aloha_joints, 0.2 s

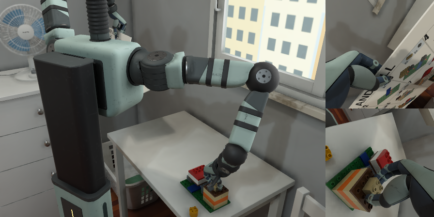R joints 103 68 -39 117 -61 -5 -154, 169 -381 87, 25 -12 -96, 45 89 0, 29, tips 11 13 105, 19 55 103, 4 56 104, -8 36 47. L joints 167 26 4 98 19 -50 -58, 475 302 488, -22 15 -96, -79 55 27, 0, tips 14 -33 104, 22 -43 106, 5 -43 104, -9 -36 47. Torso joints 800. Base. Camera -627 -690 792, 75 50 -43, 55 -84 -1
[2.914, 0.456, 0.063, 1.716, 0.334, -0.868, -1.008, 0.00, 0.014, -0.033, 0.104, 0.022, -0.043, 0.106, 0.005, -0.043, 0.104, -0.009, -0.036, 0.047, 1.796, 1.189, -0.689, 2.035, -1.073, -0.095, -2.687, 0.37, 0.011, 0.013, 0.105, 0.019, 0.055, 0.103, 0.004, 0.056, 0.104, -0.008, 0.036, 0.047, 0.800, 0.000, 0.000, 0.000]

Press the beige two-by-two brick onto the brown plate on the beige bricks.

[2.916, 0.456, 0.062, 1.717, 0.335, -0.869, -1.008, 0.00, 0.016, -0.053, 0.095, 0.018, -0.034, 0.103, 0.004, -0.035, 0.100, -0.009, -0.036, 0.047, 1.801, 1.183, -0.703, 2.043, -1.084, -0.094, -2.691, 0.40, 0.011, 0.011, 0.104, 0.019, 0.058, 0.103, 0.004, 0.059, 0.103, -0.008, 0.036, 0.047, 0.800, 0.000, 0.000, 0.000]
